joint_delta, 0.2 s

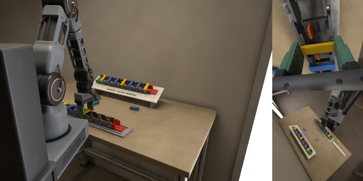R joints 3 22 137 -1 20 -70, 364 -18 55, 0 -1 -100, -93 37 -1, 56. Torso joints 566. Base. Camera -518 -398 489, 94 13 -33, 15 -99 3

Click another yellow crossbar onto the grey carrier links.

R500500500499500502514 B500500500
